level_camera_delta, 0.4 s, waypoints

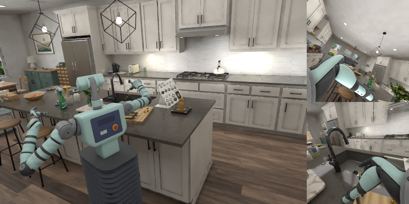R -302 545 2123, -74 64 20, 26 0 96, 61, tips 13 -10 103, 13 89 104, 5 37 65. L -884 479 1415, 20 6 98, 88 42 -21, 81, tips 13 10 103, 18 -89 104, 3 -89 105. Base. Camera 786, -2 31 95, 100 6 0

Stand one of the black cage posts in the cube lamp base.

R523495526500500500475t500518501i500482502m500500497 L500500500500500500500 B501500500
